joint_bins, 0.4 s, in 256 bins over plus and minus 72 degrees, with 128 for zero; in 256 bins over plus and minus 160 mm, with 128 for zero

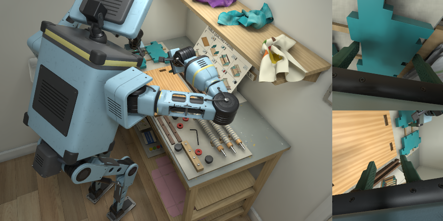R joints 116 63 -78 134 -91 52 -82, 438 -124 206, 30 64 -71, 30 64 71, 50. L joints 133 33 -122 105 -100 77 -44, 526 237 39, 15 31 -94, -90 43 0, 110. Torso joints 367. Base. Camera -424 -801 992, 55 44 -71, 65 -76 3

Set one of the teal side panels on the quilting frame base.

128 128 128 128 128 128 128 116 127 128 128 128 127 127 129 255 128 128 128 128
